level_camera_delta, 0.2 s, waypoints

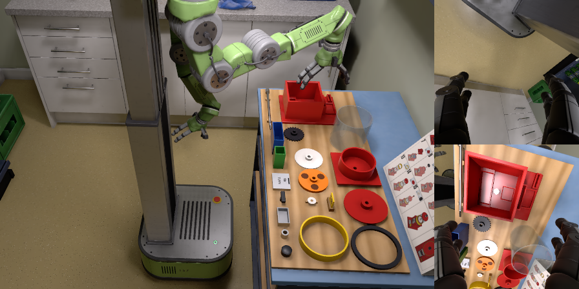R 406 894 1248, 0 100 0, 98 0 21, 126, tips 18 -88 137, 18 87 138, -18 88 138, -18 -88 138. L -122 1348 1447, -43 87 25, -81 -25 -52, 126, tips 18 74 147, 18 -74 147, -18 -74 147, -18 74 147. Base. Camera 1939, 1 70 71, 100 -1 0

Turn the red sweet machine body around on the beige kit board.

R471514547500518500500t500500500i500501501m500500500r500500500 L500500500500500500500 B500500500
